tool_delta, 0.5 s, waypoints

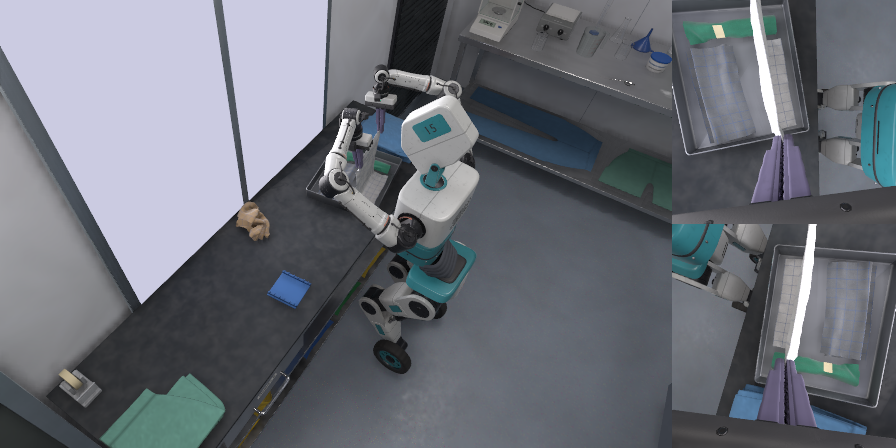R 274 1361 1637, 10 98 -18, -91 17 38, 2. L 173 1359 1408, 21 98 5, 89 -17 -42, 2. Base. Camera 1639, 4 78 62, 100 -6 0

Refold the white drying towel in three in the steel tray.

R494555535509500500501 L494445535492499500503 B500500500
